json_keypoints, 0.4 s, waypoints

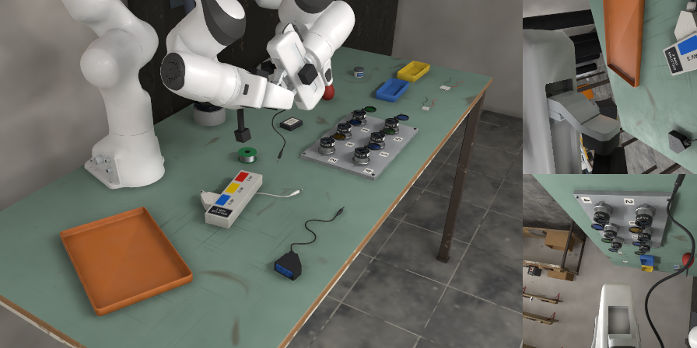R 412 -240 1128, 22 86 -46, -97 15 -18, 64. L 407 -206 1134, -5 -90 -44, 23 42 -88, 20. Camera 1097 -1202 1659, -51 68 -53, 80 60 0
{"right": {"points": [386.3, -343.7, 1182.4, 453.0, -246.4, 1135.1, 371.7, -233.9, 1120.1]}, "left": {"points": [413.4, -98.7, 1186.5, 411.5, -198.2, 1116.6, 402.5, -214.7, 1151.6]}}

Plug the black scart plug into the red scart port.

{"right": {"points": [384.9, -350.2, 1185.5, 451.6, -253.0, 1138.0, 370.3, -240.5, 1123.1]}, "left": {"points": [413.4, -98.4, 1186.3, 409.5, -202.0, 1125.0, 404.9, -210.4, 1142.8]}}
